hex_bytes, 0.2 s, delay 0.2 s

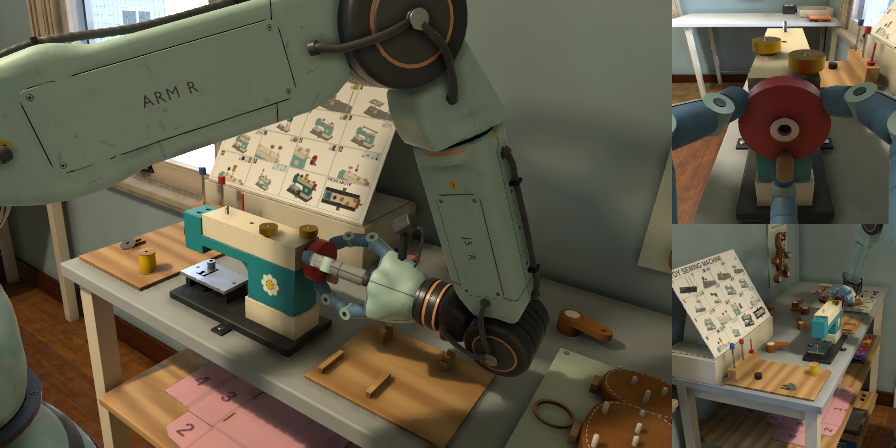R -1 308 632, -81 -1 59, 51 50 70, 50, tips 0 -32 146, 29 16 146, -29 17 146. Base. Camera 435, 2 37 93, 100 -5 0

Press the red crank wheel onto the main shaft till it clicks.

80180284F800800800C098007F180E80B80C8007F080C802800800800
